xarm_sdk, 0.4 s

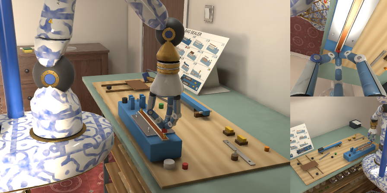R 340 -137 118, 0 0 -100, 98 -18 0, 2, tips 0 -10 145, 8 5 144, -7 3 145. Base. Camera 13 -872 470, 32 89 -32, 94 -33 2
arm.set_servo_cartesian([339.7, -136.8, 118.1, -179.9, -0.1, 79.7])
arm.set_gripper_position(14)
arm.move_thumb(0.0, -10.1, 144.9)
arm.move_index(8.3, 4.8, 144.5)
arm.move_middle(-6.9, 3.4, 144.6)
base.move(0.0, 0.0, 0.0)

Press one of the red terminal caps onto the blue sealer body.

arm.set_servo_cartesian([339.8, -137.5, 113.0, -179.7, 0.0, 79.7])
arm.set_gripper_position(0)
arm.move_thumb(0.0, -3.5, 141.5)
arm.move_index(-0.6, -0.2, 138.6)
arm.move_middle(1.6, -0.9, 139.1)
base.move(-0.1, -0.2, 0.0)
